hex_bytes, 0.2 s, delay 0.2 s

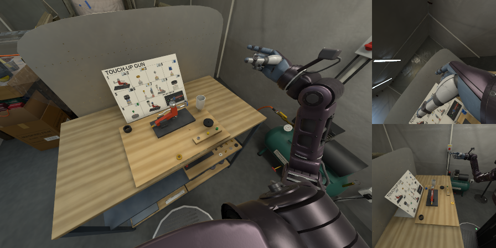R 186 149 392, -93 -11 35, 36 -1 93, 61, tips 13 -11 103, 13 89 104, 5 37 63, -8 33 59, -18 32 52. Base. Camera 1425, 0 77 64, 100 0 0

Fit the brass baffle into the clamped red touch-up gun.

8317978E98A77E47E33EA8008008008008008008008008008017FF7F18028037F2800800800
